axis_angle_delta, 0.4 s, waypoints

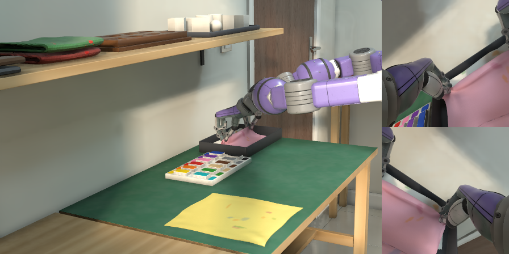R 757 -117 52, 25 0 -97, 97 2 25, 0, tips 17 32 124, 23 44 124, 6 43 123, -10 43 56. L 753 77 50, 25 1 -97, -97 -2 -25, 0, tips 16 -38 123, 24 -47 125, 6 -46 124, -10 -43 56. Base. Camera -202 1750 544, 53 -82 -23, -84 -54 -3

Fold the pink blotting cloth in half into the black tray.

right position: -2.5 -0.2 5.7; rotation: 0.11 -0.99 -0.01 1.3; thumb: 0.5 4.2 -2.3; index: -0.7 -1.7 -1.0; middle: -0.3 -1.6 -1.2; ring: 0.0 0.0 0.0
left position: -2.5 -0.1 5.6; rotation: -0.11 -0.99 -0.04 1.4; thumb: 0.6 -4.0 -2.3; index: -0.9 2.0 -1.1; middle: -0.3 1.9 -1.3; ring: 0.0 0.1 0.1
base: 0.0 0.0 0.0
